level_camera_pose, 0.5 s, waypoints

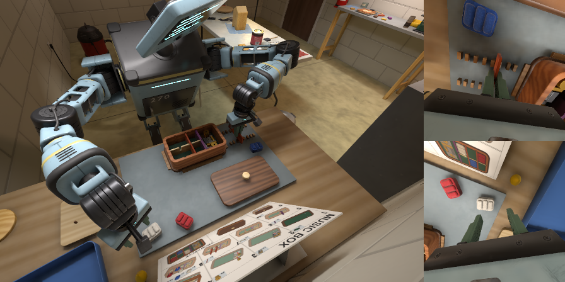R -184 562 149, -1 100 1, -50 1 -87, 54. L 138 631 590, 1 100 0, -90 1 -45, 5. Base. Camera 681, 3 76 65, 100 -3 0
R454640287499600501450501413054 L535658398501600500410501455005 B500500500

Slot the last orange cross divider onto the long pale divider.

L530641395501600500411501455000
